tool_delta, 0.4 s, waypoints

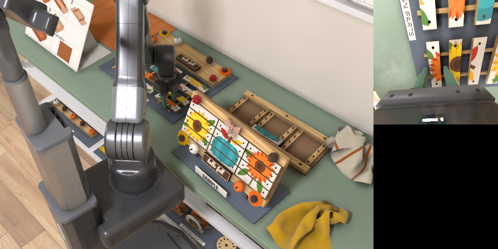R -93 1199 1246, 1 100 0, 72 0 69, 39. Base. Camera 1229, -1 73 68, 100 2 0

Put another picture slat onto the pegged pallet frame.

R500500499500500500461
